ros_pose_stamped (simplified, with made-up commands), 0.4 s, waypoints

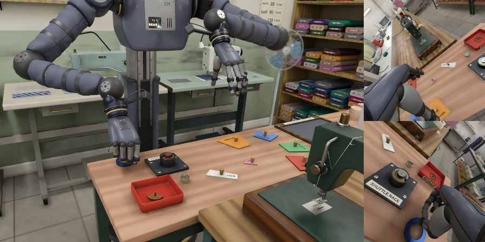R 488 -238 17, 0 0 -100, 100 6 0, 0, tips 17 42 106, 19 53 108, 6 44 70, -10 40 62, -21 40 56. L 465 76 213, 0 0 -100, -100 0 0, 96, tips 15 12 123, 21 -106 124, 4 -106 125, -13 -107 122, -28 -104 102. Camera 1187 -439 434, -83 43 -36, 44 90 4
right_pose: {position: {x: 0.4885, y: -0.2383, z: 0.0174}, orientation: {x: 0.684, y: 0.729, z: -0.001, w: 0.000}}
right_gripper: {position: 0.0000}
right_thumb: {thumb_x: 0.0175, thumb_y: 0.0415, thumb_z: 0.1060}
right_index: {index_x: 0.0190, index_y: 0.0528, index_z: 0.1076}
right_middle: {middle_x: 0.0064, middle_y: 0.0436, middle_z: 0.0700}
right_ring: {ring_x: -0.0098, ring_y: 0.0402, ring_z: 0.0621}
right_little: {little_x: -0.0209, little_y: 0.0398, little_z: 0.0558}
left_pose: {position: {x: 0.4653, y: 0.0761, z: 0.2127}, orientation: {x: 0.707, y: -0.707, z: 0.000, w: 0.000}}
left_gripper: {position: 0.0960}
left_thumb: {thumb_x: 0.0151, thumb_y: 0.0120, thumb_z: 0.1231}
left_index: {index_x: 0.0211, index_y: -0.1057, index_z: 0.1242}
left_middle: {middle_x: 0.0040, middle_y: -0.1062, middle_z: 0.1253}
left_ring: {ring_x: -0.0125, ring_y: -0.1069, ring_z: 0.1216}
left_little: {little_x: -0.0281, little_y: -0.1044, little_z: 0.1022}

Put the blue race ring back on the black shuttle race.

right_pose: {position: {x: 0.4751, y: -0.2429, z: 0.0174}, orientation: {x: 0.728, y: 0.686, z: -0.001, w: 0.000}}
right_gripper: {position: 0.0003}
right_thumb: {thumb_x: 0.0179, thumb_y: 0.0428, thumb_z: 0.1054}
right_index: {index_x: 0.0190, index_y: 0.0510, index_z: 0.1067}
right_middle: {middle_x: 0.0064, middle_y: 0.0435, middle_z: 0.0685}
right_ring: {ring_x: -0.0098, ring_y: 0.0412, ring_z: 0.0601}
right_little: {little_x: -0.0203, little_y: 0.0400, little_z: 0.0546}
left_pose: {position: {x: 0.4654, y: 0.0763, z: 0.2127}, orientation: {x: 0.707, y: -0.707, z: 0.000, w: 0.000}}
